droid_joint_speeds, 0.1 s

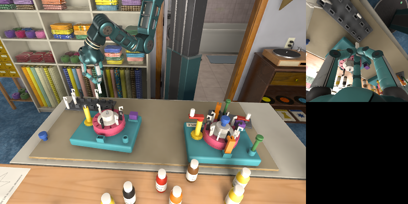R joints -24 15 111 -27 -95 -144, 466 121 186, -1 1 -100, -93 36 1, 2, tips 0 -9 151, 8 4 152, -8 5 152. Torso joints 839. Base. Camera 570 830 559, -39 -70 -59, -87 49 0

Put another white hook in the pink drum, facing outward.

[-0.40, 0.19, 0.06, 0.40, -0.03, -0.61, 1.00, 0.000, 0.000, 0.000, 0.000, 0.000, 0.000, 0.000, 0.000, 0.000, 0.000, 0.000, 0.000, 0.00]
